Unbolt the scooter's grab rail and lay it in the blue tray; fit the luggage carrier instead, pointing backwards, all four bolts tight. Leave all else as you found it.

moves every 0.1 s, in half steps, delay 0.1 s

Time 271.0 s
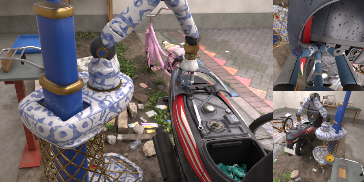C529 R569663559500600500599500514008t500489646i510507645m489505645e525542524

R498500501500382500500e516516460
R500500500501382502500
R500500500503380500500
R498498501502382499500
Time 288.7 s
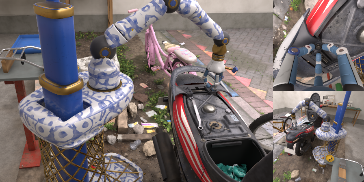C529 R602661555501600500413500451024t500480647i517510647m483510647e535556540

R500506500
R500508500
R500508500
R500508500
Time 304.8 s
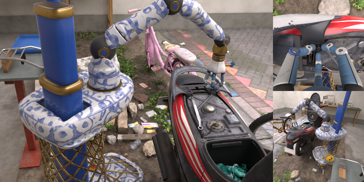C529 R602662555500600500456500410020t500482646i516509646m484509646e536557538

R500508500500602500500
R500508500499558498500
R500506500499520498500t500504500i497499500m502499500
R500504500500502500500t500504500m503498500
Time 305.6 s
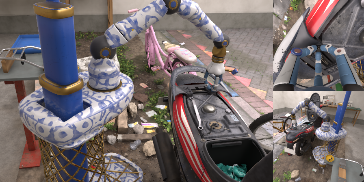C529 R602664555500600500413500451012t500486646i512507647m488506646e535558542

Rt500505497i494496496m505497496
Rt500508497i492495495m507496496
R500498500500486500500t500507497
R500498500500442500500
R500498500500400500500
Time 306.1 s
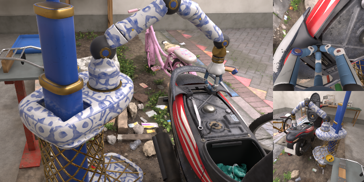C529 R602664555500600500418500442009t500488646i511507646m489506645e536558541

R500498500500382500500t500507497i492494495m508496496e508500464
R500498500501380502500t500508496i491493494m509495495
R500498500503382500500t500509496i489492493m510494494
R500498500502382499500
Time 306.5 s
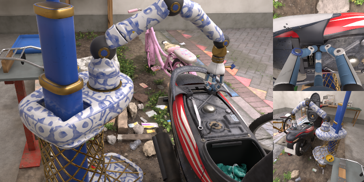C529 R602664555500600500492500400008t500488646i511506645m490506645e537558533

R500498500500382500500
R500498500501380502500e510510462
R500498500503382500500
R500498500502382499500
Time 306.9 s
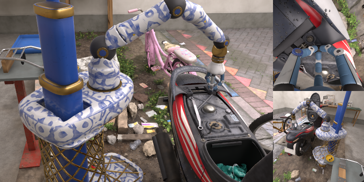C529 R602664555500600500572500431008t500489646i511506645m490506645e539560526

R500498500500380500500
R500498500501380502500e508516467
R500498500501382502500
R501498502502382499500
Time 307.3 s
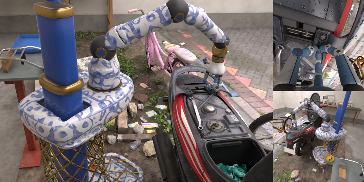C529 R602664555500600500599500514008t500489646i511506645m490506645e540562520

R501498502502380499500e508516469
R500498500500380500500
R500498500500382500500
R500498500500382500500e506522474
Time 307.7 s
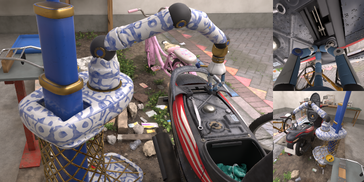C529 R602664555500600500551500586008t500488646i511506645m490506645e542566514

R500498500501380502500
R500498500501382502500
R500498500502382499500
R500498500502382499500e505520475
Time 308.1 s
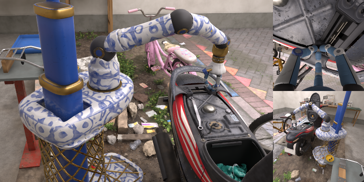C529 R602664555500600500465500594008t500488646i511506645m490506645e543570509

R500498500500382500500
R500498500500380500500
R500498500502382499500e504522480
R500498500502396499500
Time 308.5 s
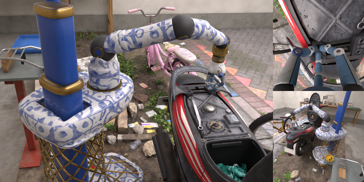C529 R602664555500600500405500531008t500489646i511506645m490506645e544575505

R500498500500440500500
R500498500500480500500
Rt500507496i492496496m506495497
Rt500506496i493496496m504496497
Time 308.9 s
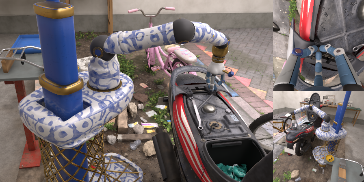C529 R602664555500600500400500494008t500489646i511506645m490506645e544576504

Rt500504498i495497498m503497498
Rt500501500i499499499m501499499
Rt500499501i501500500m500500499
Rt500499500m499500500
Rt500498500i501501500m499501500
Rt500497500i502501500m498501500
Rt500497500m498501500
Rt500497500m498501500
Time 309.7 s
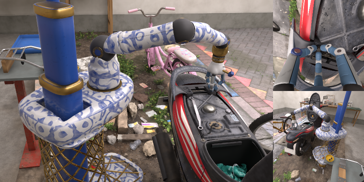C529 R602664555500600500400500494014t500485646i513507646m488507645e544576504

Ri502501500m498501501
Rt500498500m498501501
R500498500500514500500
R500494500500558500500
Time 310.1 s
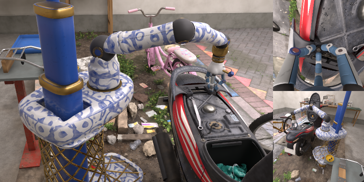C529 R602664555500600500400500504019t500482646i515508646m485509646e544576504

R500490500498600501500e495480512
R500488500498618501500i500501500e493478514
R500490500500620500500m499500500e493476517
R498496501500620500500e494478518
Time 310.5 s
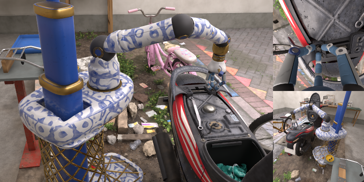C529 R602662555500600500430500571020t500482646i515509646m485509646e543571507

R500498500498618501500
R500498500498618501500
R500500500500620500500
R500500500500618500500e494482521
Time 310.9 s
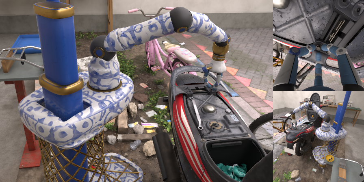C529 R602662555500600500523500597020t500482646i515509646m484509646e542566512

R500500500500618500500
R499500498498620501500
R498498501498620501500e493484525
R500498500500620500500
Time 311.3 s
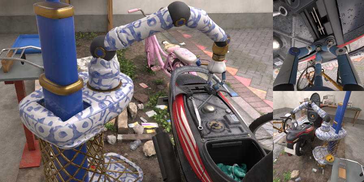C529 R602662555500600500585500553020t500482646i515509646m484509646e540562517

R500500500500620500500
R498500501500618500500
R500500500498618501500e494488526
R500498500498618501500
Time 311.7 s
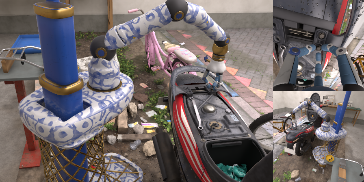C529 R602662555500600500594500467020t500482646i515509646m484509646e539559524

R500500500499620498500
R500500500499620498500
R499498498498620501500e492494528
R500500500498618501500
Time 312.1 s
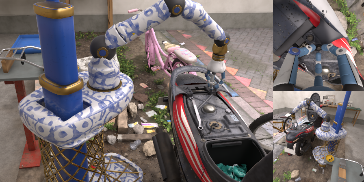C529 R602661555500600500532500405020t500482646i515509646m484509646e537557531

R500502500499618498500
R498502501499618498500
R500502500500618500500e494498526
R500504500500616500500
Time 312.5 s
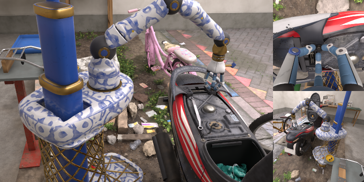C529 R602662555500600500447500415020t500482646i515509646m484509646e536556537

R500508500498604501500
R500508500498560501500
R500506500499518498500t500503500i498498500m503499500
Rt500504500i497498500m504498500
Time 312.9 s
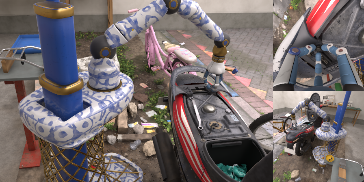C529 R602664555500600500413500451020t500482646i515509646m485509646e535557542

R498502501500500500500t500504500
Rt500504500i496498500m504498500
R500500500t500504500m503498500
Rt500502498i497498498m503498498
Rt500506496i492495495m508496495
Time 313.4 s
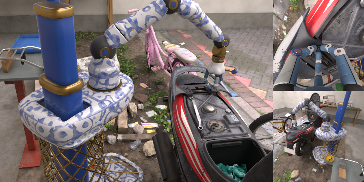C529 R602664555500600500413500451011t500487647i512507647m489507647e535557542

Rt500510494i487492492m512493492
R500498500500484500500i488493493
R500498500500440500500t500508496m510494494
R500498500500400500500t500506498i492495496m507496497e508500467
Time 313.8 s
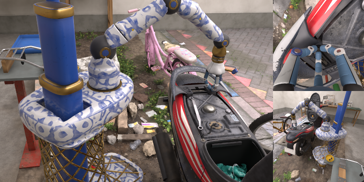C529 R602664555500600500424500435009t500488645i511507646m490505645e536557540

R500498500502384499500t500506497i491493494m509496495
R500498500503382500500t500507497i491491494m511497495
R500498500501382502500t500508496i492490494m512497494
R500498500500382500500m512498494
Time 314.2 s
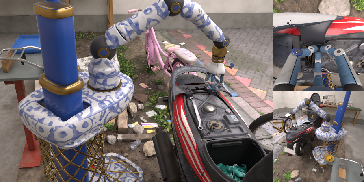C529 R602664555500600500514500401008t500489645i509508645m489504645e537558533

R500498500502382499500e508506464
R500498500503380500500i492490493m513498493
R500498500501380502500
R501498502500380500500
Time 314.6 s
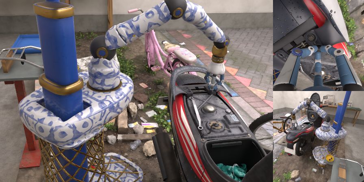C529 R602664555500600500586500449008t500489645i510507645m490505645e539560526

R501498502502382499500i492489494m512498494e508512467
R500496500503380500500
R500498500501382502500
R500498503500382500500
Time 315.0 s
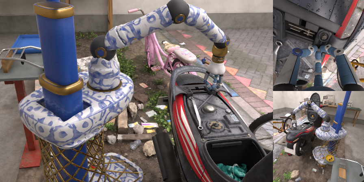C529 R602664555500600500597500524008t500489645i511506645m490505645e541562519

R500498503500380500500e505518469
R498498501502382499500
R500498500503382500500
R498498501500382500500
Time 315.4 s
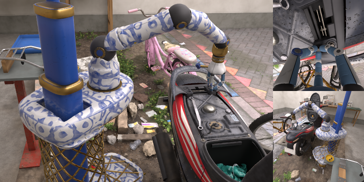C529 R602664555500600500542500591008t500488645i511506645m491506645e542566513

R498498501500378500500e507522475
R497498500500380500500
R499498498500380500500
R499498498500382500500e504522478
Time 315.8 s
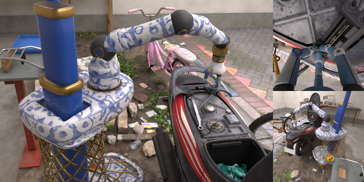C529 R602664555500600500454500589008t500488646i511505645m491506645e543570509

R499498498500382500500
R499498498500380500500
R499498498500382500500e503522482
R499498498500396500500i490493494m510496495
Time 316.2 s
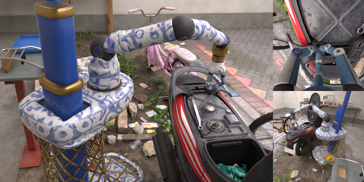C529 R602664555500600500401500511008t500488646i511505645m491506645e544575505

R499498498500438500500
hold
hold
Rt500508496i491493494m509496495
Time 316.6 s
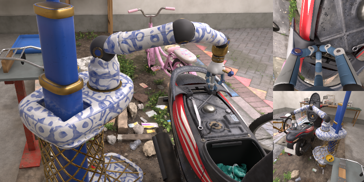C529 R602664555500600499400500494010t500487646i512506646m489506646e544577504

Rt500503498i496497498m504498498
Rt500499500i501500500m499500500
Rt500499500i501501500m499501500
R502498499t500499500i502501500m499501500
Rt500498500i502501500m499501500
Rt500498500
Rt500498500m499501499
R500500500501502502500
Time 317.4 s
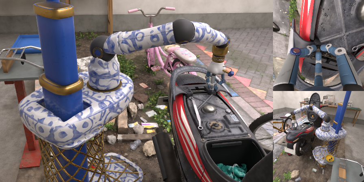C529 R602664555500600499400500494015t500484646i514507646m487508646e544577504

R500496500500536500500
R500490500500582500500t500499500i501501500m498501501
R498488501500610500500t500498500m498501501e494476511
R500490500500618500500t500498501i502502501e495478512
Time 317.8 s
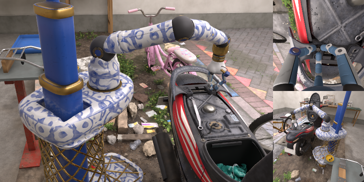C529 R602662555500600500410500544017t500483646i514508646m486509646e543573505

R500494500500620500500m498501501e496478517
R500496500498620501500
R500500500498618501500
R500500500500620500500e494480521
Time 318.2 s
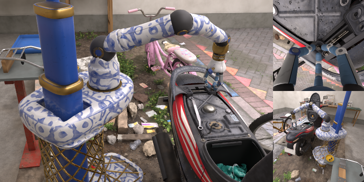C529 R602661555500600500478500598021t500482647i516509646m484509646e542568510

R498500501500620500500
R498498501498620501500
R500498500498620501500e494482524
R500500500500618500500
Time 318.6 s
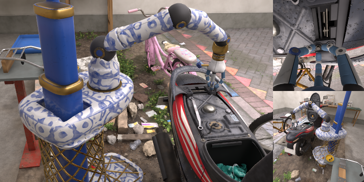C529 R602661555500600500563500577021t500482647i516509646m484509647e541564515

R500500500500618500500
R500500500498618501500e494486526
R500498500498620501500
R500500500500620500500
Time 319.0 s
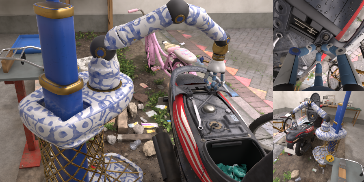C529 R602661555500600500600500499021t500482647i516509646m484509647e539560521

R500500500499618498500e492488528
R500498500497618500500
R500500500500618500500
R498500501500620500500
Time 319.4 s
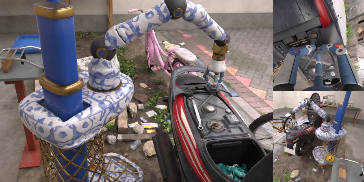C529 R602661555500600500562500421021t500482647i516509646m484509647e538558528

R499500498498618501500e494492526
R500500500497618500500
R500500500499618498500
R498502501499618498500
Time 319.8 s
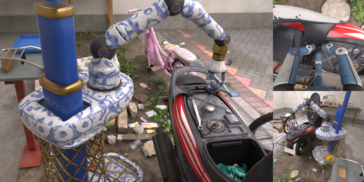C529 R602661555500600500477500403021t500482647i516509646m484509647e536556534

R500504500500618500500e495502528
R500506500500616500500
R500508500498584501500
R500508500500534500500t500502500i499500500m501499500
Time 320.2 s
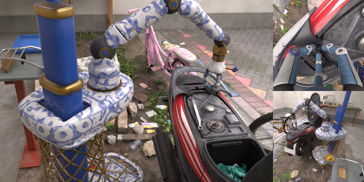C529 R602663555500600500414500448021t500482647i516509646m484509647e535557541

R500506500500506500500t500505500i496498500m504497500
Rt500505500
Rt500505500i496497500m504497500
Rt500502499i498499499m502499499
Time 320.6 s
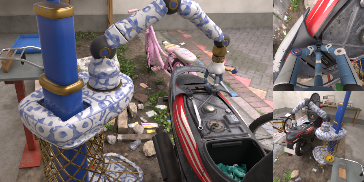C529 R602663555500600500413500451012t500486647i513508647m488507647e535557541

Rt500505498i494496497m506497497
R500500500500498500500t500506497i493496496m507496496
R500500500500464500500t500507496i492495495m507496496
R500498500500416500500m507496496
R500498500500390500500t500507496i492494495e507500465
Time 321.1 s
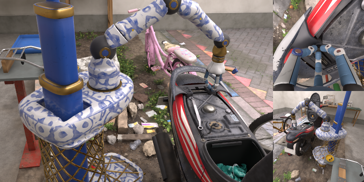C529 R602664555500600500432500427009t500488646i511508646m489505646e536557539

R500498500502384499500t500508496i491493495m509496495
R500498500503380500500t500509496i490492494m511495494
R500498500501382502500t500509495i489492493m511494493
R500498500500380500500
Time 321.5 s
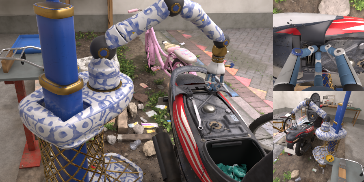C529 R602664555500600500514500401008t500488646i511507646m490506645e538558532

R500498500502382499500i489492493e508506464
R500498500503382500500
R500498500501382502500
R501498502500382500500
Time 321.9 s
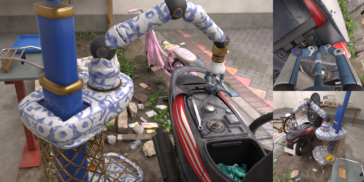C529 R602664555500600500579500439008t500488646i511506645m490505645e539560525

R501496502502378499500e508514467
R500496500503382500500
R500498500501382502500
R500498503500380500500
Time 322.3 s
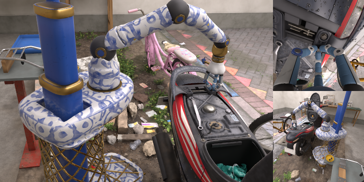C529 R602664555500600500597500525008t500488646i510506645m490505645e541563518

R498496501500382500500e506518471
R498496501500382500500
R500498500501380502500
R500496500501380502500
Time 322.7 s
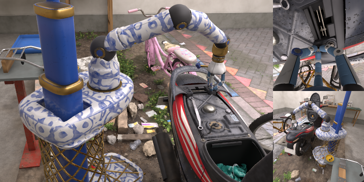C529 R602664555500600500542500591008t500488646i510506645m490505645e542567513

R500496500502380499500e506520474
R498496501502380499500
R500496500500382500500
R500498500500382500500e506524479
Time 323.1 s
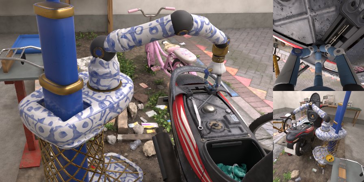C529 R602664555500600500454500589008t500488646i511506645m490505645e543571508

R500498500502382499500m510495495
R500496500502380499500
R500496500500380500500
R500498500500418500500e504518489
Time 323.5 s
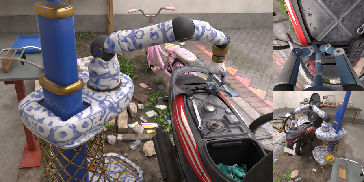C529 R602663555500600500402500520008t500488645i511506645m490506645e544576504

R500498500500464500500
Rm509493494
Rt500506497i491495495m507494495
Rt500505498i493497496m505495497
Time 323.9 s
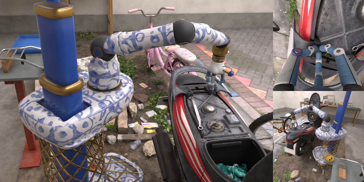C529 R602663555500600500400500494009t500488646i511506646m490506646e545577503

Rt500502499i497498499m502498499
Rt500500499i500499500m500501500
Rt500499500i501500500m499501500
Rt500498500i501501500m499501500
Rt500498500i502501499m498501499
Rt500498500
Rm498501500
Rt500498501i502501501m497501501
R500496500500536500500t500497501i502502501
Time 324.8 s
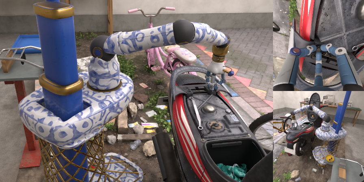C529 R602663555500600500400500497017t500484646i515508646m486509646e545577503

R500490500500584500500m498501501
R500488500500612500500
R500490500500618500500t500499500m499500500e493476514
R498492501500618500500m499500500e495480512
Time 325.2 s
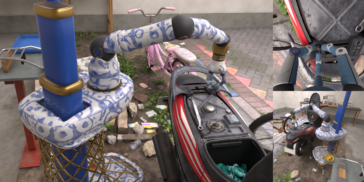C529 R602661555500600500422500563020t500482647i516509646m485509646e543572506

R500496500498620501500
R500498500498620501500
R500500500500620500500
R499500498500618500500e494482518
